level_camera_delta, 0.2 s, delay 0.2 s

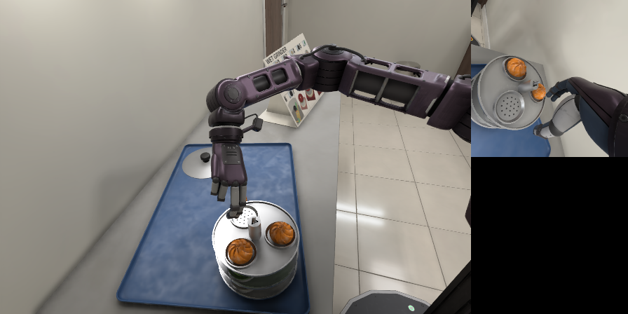R -49 371 341, -29 95 -12, 29 -3 -96, 56, tips 12 5 105, 20 73 105, 5 73 105, -8 34 55, -18 33 49. Base. Camera 555, -6 61 79, 100 9 0

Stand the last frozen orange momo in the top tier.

R494531594500534501499t500500500i500500500m500500500l500500501 B500500500
